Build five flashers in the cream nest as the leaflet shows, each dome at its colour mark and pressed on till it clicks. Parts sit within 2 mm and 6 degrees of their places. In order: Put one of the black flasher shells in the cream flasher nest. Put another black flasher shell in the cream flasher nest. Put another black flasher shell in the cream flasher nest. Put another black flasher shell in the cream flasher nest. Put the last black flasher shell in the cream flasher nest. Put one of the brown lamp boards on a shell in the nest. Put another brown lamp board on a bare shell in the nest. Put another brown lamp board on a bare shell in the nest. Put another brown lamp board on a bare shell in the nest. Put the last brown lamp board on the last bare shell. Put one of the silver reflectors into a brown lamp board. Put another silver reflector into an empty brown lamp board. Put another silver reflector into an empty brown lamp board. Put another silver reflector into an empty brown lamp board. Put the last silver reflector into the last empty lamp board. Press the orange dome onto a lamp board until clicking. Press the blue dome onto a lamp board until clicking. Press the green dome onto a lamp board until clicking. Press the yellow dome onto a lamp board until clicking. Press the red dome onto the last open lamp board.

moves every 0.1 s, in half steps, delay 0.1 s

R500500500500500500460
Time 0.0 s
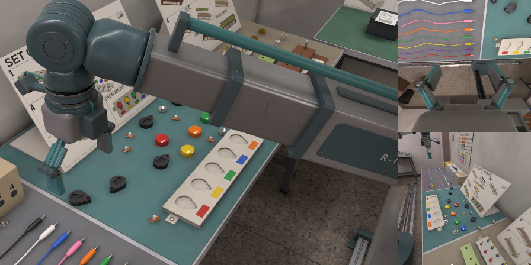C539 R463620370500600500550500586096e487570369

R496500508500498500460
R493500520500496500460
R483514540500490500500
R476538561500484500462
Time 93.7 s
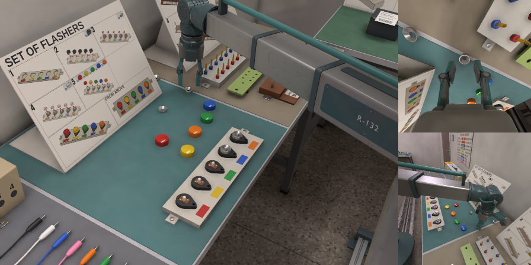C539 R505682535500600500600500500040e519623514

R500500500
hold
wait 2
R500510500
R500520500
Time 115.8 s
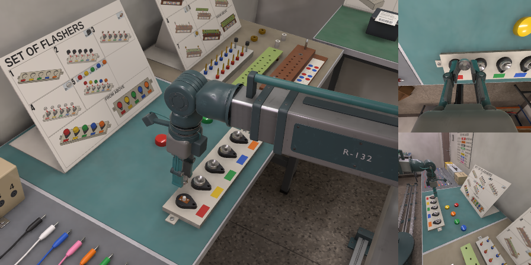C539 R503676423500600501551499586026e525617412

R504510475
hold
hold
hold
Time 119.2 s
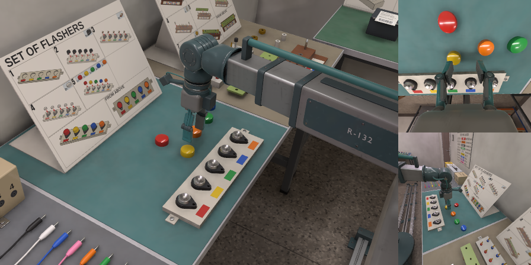C539 R509678471500600499551501586050e527619455

R504520552
R502512526
hold
R500504503
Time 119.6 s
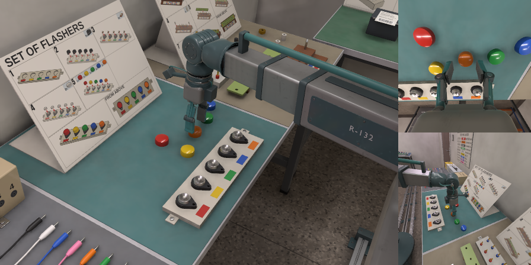C539 R510682482500600499551500586050e527622464

hold
hold
R500500500
R500504500
R500512500
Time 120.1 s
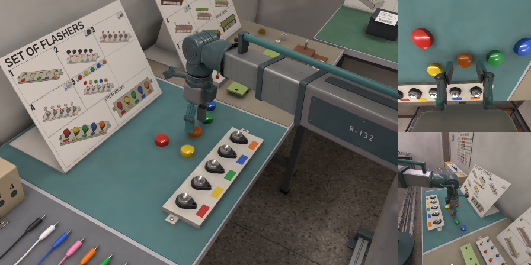C539 R510682483500600500551500586050e527623465

R500520500
R500524500
R500522500
R500516500
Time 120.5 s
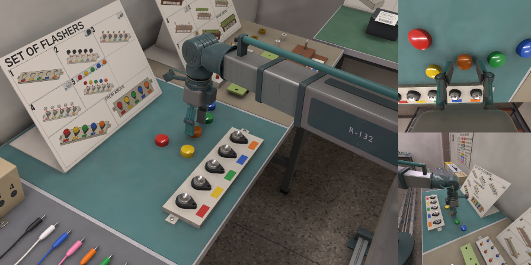C539 R510685483500600500551500586050e527625465

R500510500
R500506500
hold
R500502500500500500476
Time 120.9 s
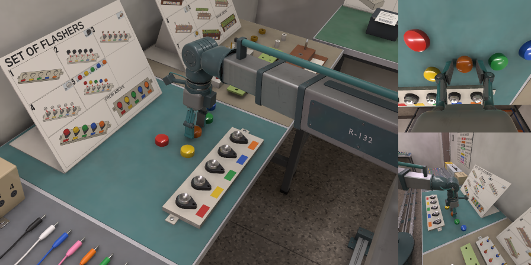C539 R510687483500600500551500586050e527627465

R500500500
hold
hold
hold
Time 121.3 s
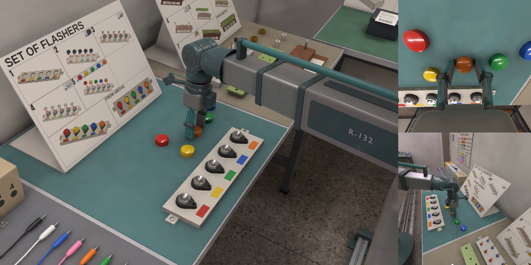C539 R510687483500600500551500586042e527627465

hold
hold
hold
hold
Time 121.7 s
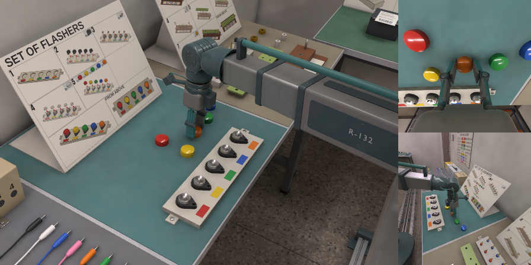C539 R510687483500600500551500586036e527627465

hold
R500482500
R504462499
R522444493
R548438487
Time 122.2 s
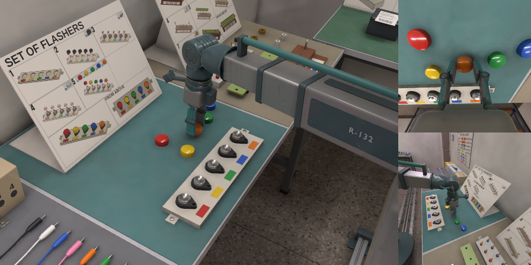C539 R510684483500600500551500586036e527625465

R586448478
R617464472
R626482468
R616498471
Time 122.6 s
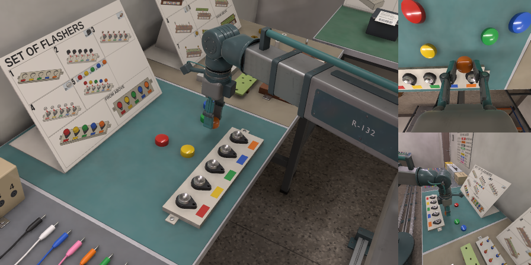C539 R524675479500600500551500586036e537617461

R583508477
R555512486
R528510494
hold
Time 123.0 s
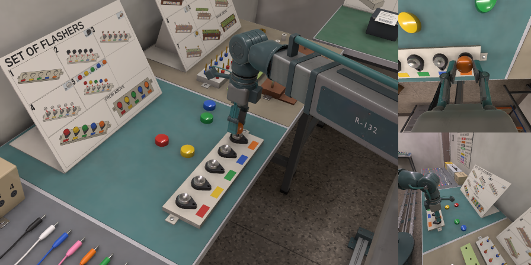C539 R537676476500600500551500586036e552617456

hold
hold
R500508500
R500518500
R500524500
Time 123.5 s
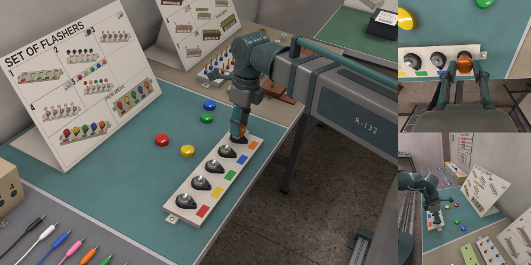C539 R538677476500600500551500586036e553618456

R498524501
R500522500
R500518500
R500516500
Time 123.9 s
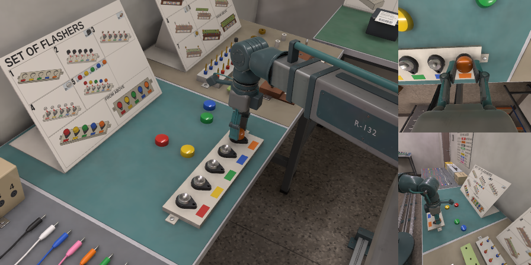C539 R538681476500600500551500586036e553621456

R500518500
R500520500
R500524500
hold
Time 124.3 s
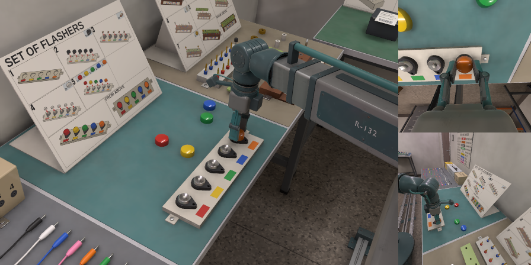C539 R538682476500600500551500586036e553622456

hold
hold
hold
R500512500
R500504500
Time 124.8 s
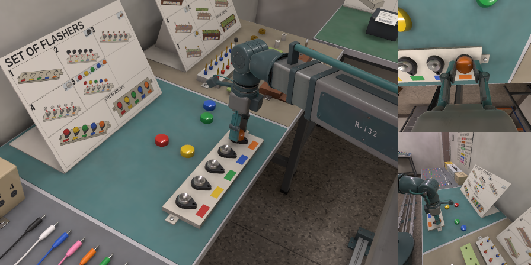C539 R538682476500600500551500586036e553622456

R500498500
R500494500
hold
R500494500
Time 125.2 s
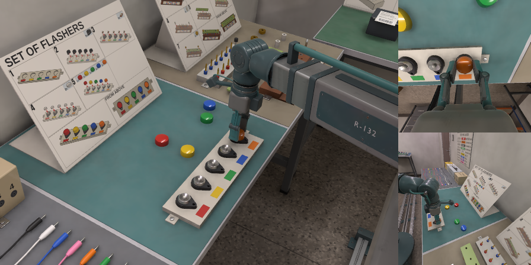C539 R538682476500600500551500586036e553622456

hold
hold
hold
R500502500
R500504500
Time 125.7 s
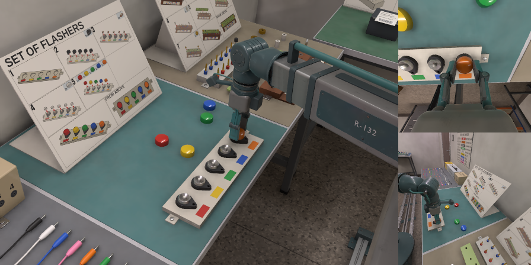C539 R538681476500600500551500586036e553621456

R500506500
R500506500500500500513
hold
hold
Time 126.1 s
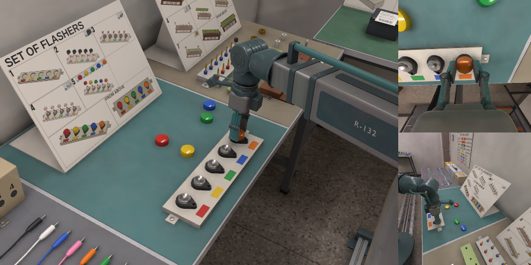C539 R538682476500600500551500586037e553622456

hold
hold
hold
R500486500
R498474504
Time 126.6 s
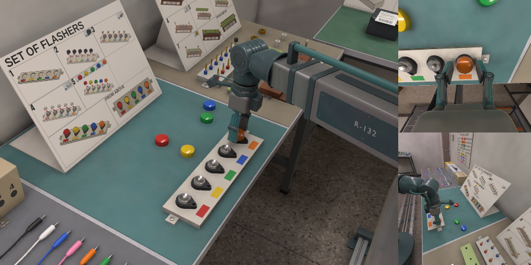C539 R538682476500600500551500586049e553622456

R490464520
R480466543
R465478579
R449490611
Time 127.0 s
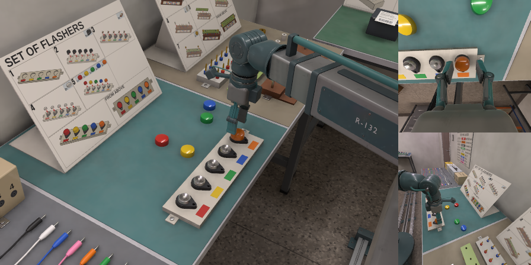C539 R536677479500600500551500586049e552618458

R438500637
R434508648
R439520636
R448532614
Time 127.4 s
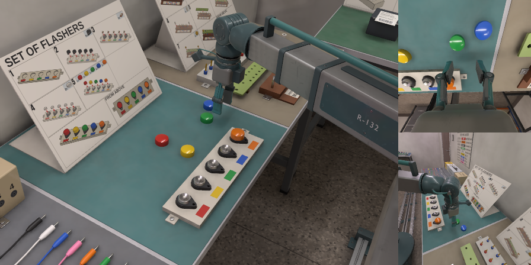C539 R527677501500600499551500586049e542618477

R465532579
R477526550
R489514526
hold
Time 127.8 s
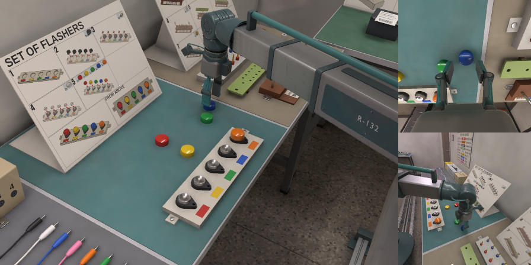C539 R521681514500600499551500586049e535622493

hold
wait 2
R500508500
R500518500
R500524500
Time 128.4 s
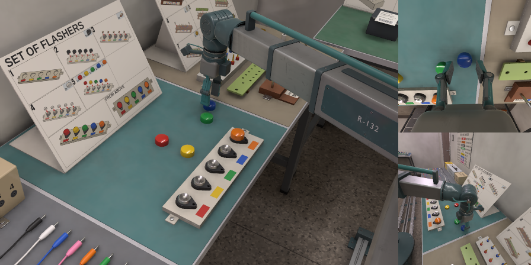C539 R521682515500600500551500586049e534623494

R500526500
R500520500
R500514500
hold
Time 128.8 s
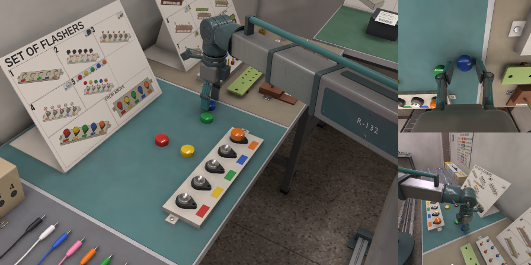C539 R521686515500600500551500586049e534626494

hold
R500500500500500500477
hold
hold
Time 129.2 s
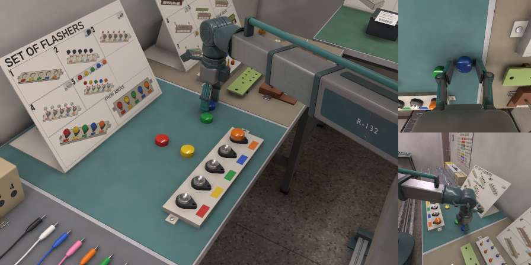C539 R521687515500600500551500586049e534627494

hold
hold
hold
hold
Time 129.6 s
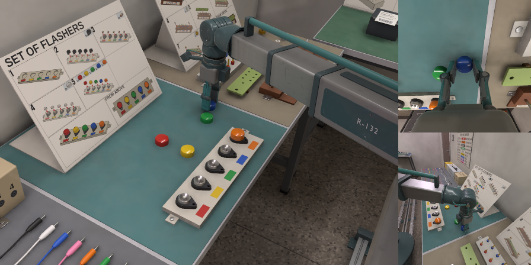C539 R521687515500600500551500586036e534627494

hold
R500482500
R500462497
R504444479
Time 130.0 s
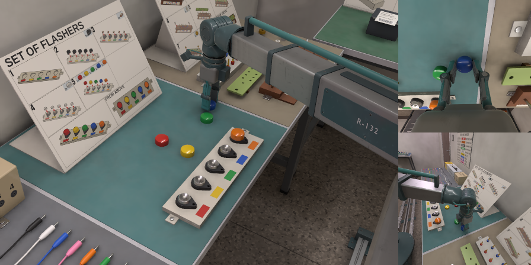C539 R520686515500600500551500586036e534627494

R508438454
R515448416
R518462384
R523480358
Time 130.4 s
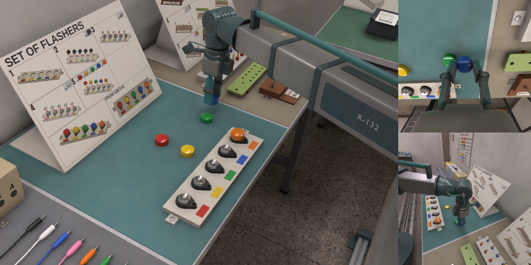C539 R522676507500600500551500586036e535619488

R526492345
R528498338
R528500341
R524504356
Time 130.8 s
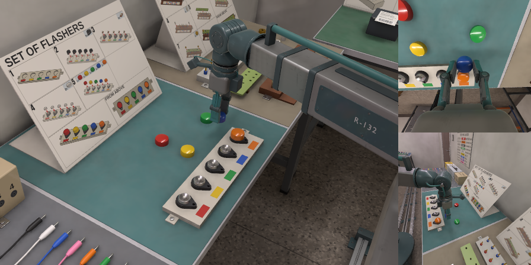C539 R526675482500600500551500586036e541616465

R521506382
R515510416
R509512448
R505510474
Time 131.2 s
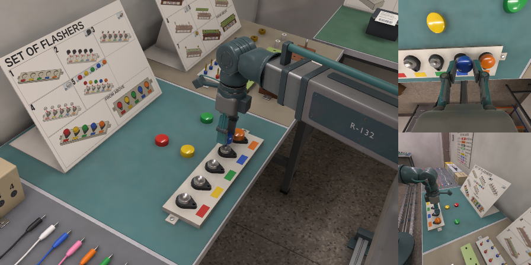C539 R529676463500600500551500586036e546617446

hold
hold
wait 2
R500508500
R500518500
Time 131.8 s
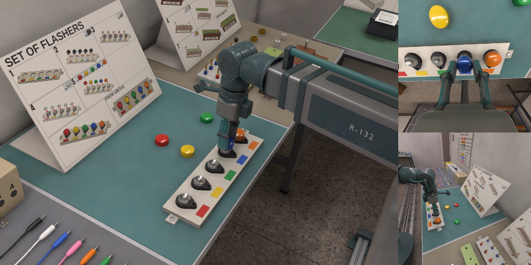C539 R530677461500600500551500586036e547618443

R500524500
R500524500
R500522500
R500518500
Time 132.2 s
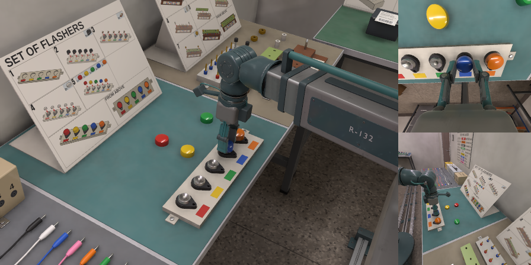C539 R530680461500600500551500586036e547620443

R500516500
R500516500
R498520501
R498524501
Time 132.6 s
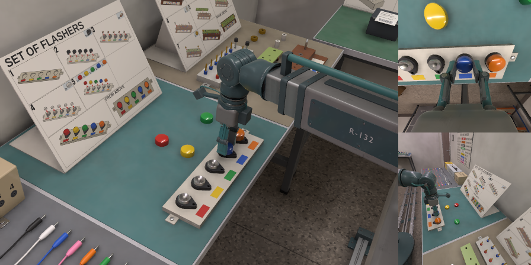C539 R530681461500600500551500586036e547622443

hold
hold
hold
hold
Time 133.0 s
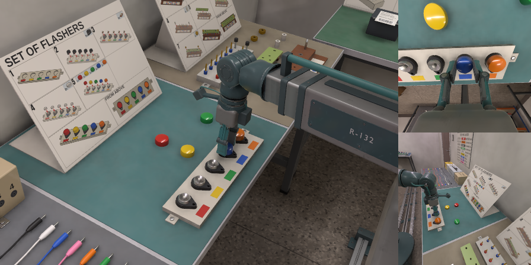C539 R530682461500600500551500586036e546622443

R500512500
R500504500
R500498500
R500494500
R500492500
